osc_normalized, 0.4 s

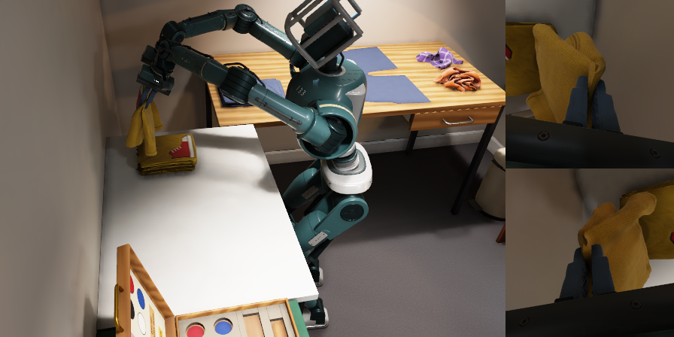R 648 -93 299, 50 6 -86, -86 -8 -50, 7. L 632 48 297, 48 7 -87, 87 8 48, 7. Base. Camera 281 1371 1100, -1 -78 -63, -100 -2 4

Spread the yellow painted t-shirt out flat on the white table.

[0.174, 0.019, -0.015, 0.009, -0.088, 0.105, 0.90, 0.116, 0.015, -0.019, 0.011, -0.093, 0.095, 0.92, 0.000, 0.000, 0.000]
